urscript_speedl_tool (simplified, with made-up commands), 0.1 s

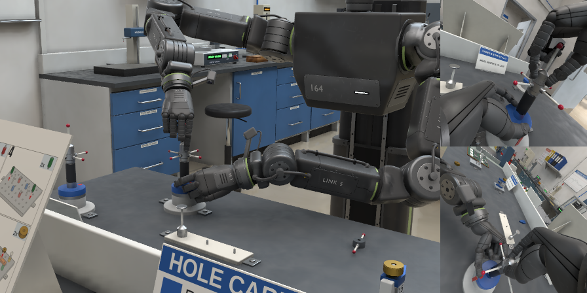R -70 279 1138, 1 100 -1, 11 -1 -99, 4, tips 11 26 104, 14 49 105, 5 37 63, -8 35 53, -18 33 48. L -67 360 1135, -64 41 65, 72 2 69, 22, tips 17 -16 105, 17 -63 105, 5 -37 61, -8 -34 54, -18 -33 49. Base. Camera 416, 0 24 97, 100 -1 0

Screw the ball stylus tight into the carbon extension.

right: speedl(in_tool([0.000, 0.000, 0.000, 0.00, 0.00, 0.00]), a=5)
right: rq_move(224)
right: set_thumb([0.000, -0.031, 0.001])
right: set_index([-0.002, 0.029, 0.009])
right: set_middle([0.000, 0.000, 0.000])
right: set_ring([0.000, 0.000, 0.000])
right: set_little([0.000, 0.000, 0.000])
left: speedl(in_tool([0.000, 0.000, 0.000, 0.00, 0.00, 0.00]), a=5)
left: rq_move(188)
left: set_thumb([0.000, 0.000, 0.000])
left: set_index([0.000, 0.000, 0.000])
left: set_middle([0.000, 0.000, 0.000])
left: set_ring([0.000, 0.000, 0.000])
left: set_little([0.000, 0.000, 0.000])
set_base([0.000, 0.000, 0.00])
